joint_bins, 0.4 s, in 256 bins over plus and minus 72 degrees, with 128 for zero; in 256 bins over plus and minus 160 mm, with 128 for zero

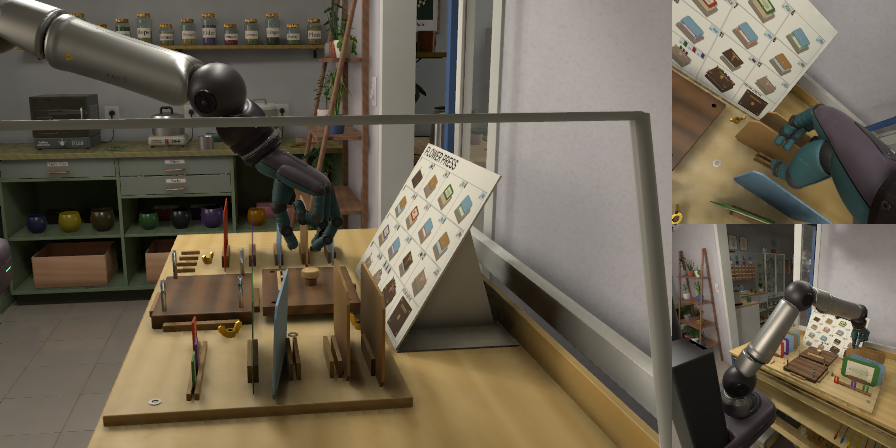R joints 32 38 13 70 9 40 -29, 672 -211 180, -1 0 -100, 100 -1 -1, 19, tips 15 31 124, 23 64 125, 6 64 125, -10 40 66, -21 39 60. Torso joints 698. Base. Camera 615 -1172 427, 10 97 -23, 99 -11 -1

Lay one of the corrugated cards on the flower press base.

127 142 127 108 127 134 127 56 128 128 128 128 128 128 128 128 128 128 128 128 128 128 128 128 128 128 128
